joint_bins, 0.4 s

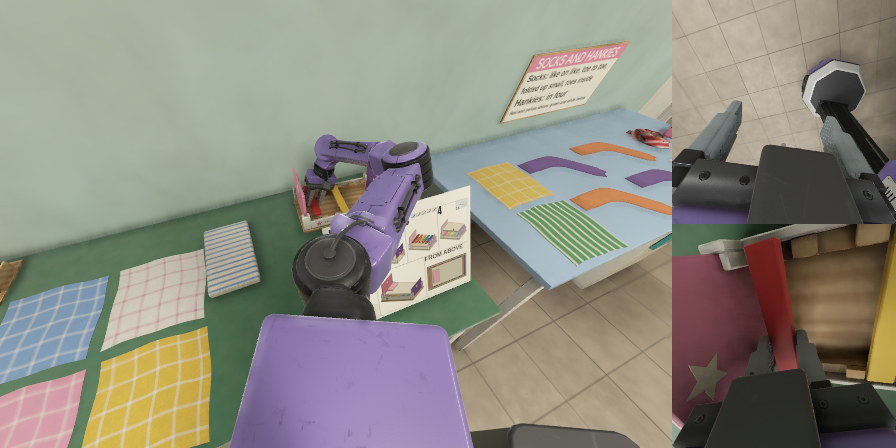R joints 85 122 71 75 -41 -75 32, 183 -737 73, 28 12 -95, -88 -37 -31, 29. L joints 92 113 120 124 -1 -159 85, 271 471 352, 0 0 -100, 0 -100 0, 94. Torso joints 754. Base. Head -86 48. Camera 56 -79 688, 5 -67 -74, -100 -7 0

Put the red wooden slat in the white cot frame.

130 127 123 126 128 132 126 73 128 128 128 128 128 128 128 255 128 128 128 128 128 128
